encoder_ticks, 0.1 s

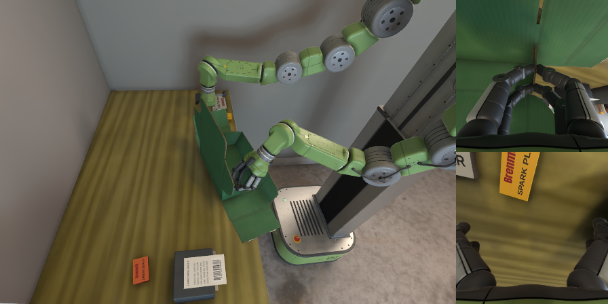R joints 11 35 17 38 148 105 33, 642 -300 829, 7 1 -100, -22 98 -1, 126, tips 18 -99 129, 18 98 132, -18 99 131, -18 -99 131. L joints -23 -14 38 80 2 -91 -19, 552 104 853, 56 20 -81, -35 93 -1, 0, tips 19 11 145, 18 -2 147, -18 -1 144, -18 8 144. Torso joints 737. Base. Camera 679 528 1546, -13 -64 -76, -99 12 7
2169,2446,2245,2485,3730,3248,2426,126,18,-99,129,18,98,132,-18,99,131,-18,-99,131,1784,1885,2476,2956,2075,1012,1835,0,19,11,145,18,-2,147,-18,-1,144,-18,8,144,737,0,0,2048

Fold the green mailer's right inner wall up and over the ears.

2141,2459,2238,2463,3716,3266,2417,126,18,-85,137,18,79,143,-18,79,143,-18,-78,143,1812,1913,2475,2916,2135,984,1809,0,19,-5,136,18,28,126,-18,26,127,-18,-24,128,736,0,0,2048
